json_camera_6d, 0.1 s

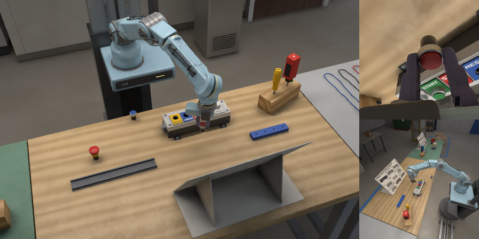R 102 17 1492, 1 71 70, -98 -12 14, 25. Base. Camera 1170, -2 -71 -70
{"arm": {"position": [0.102, 0.017, 1.492], "rotation": [-0.185, 0.693, -0.696, -0.983, -0.121, 0.141], "gripper": 0.025}, "base": [0.000, 0.000, 0.000]}

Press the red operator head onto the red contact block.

{"arm": {"position": [0.095, -0.027, 1.496], "rotation": [-0.185, 0.695, -0.694, -0.983, -0.122, 0.140], "gripper": 0.001}, "base": [0.000, 0.000, 0.000]}
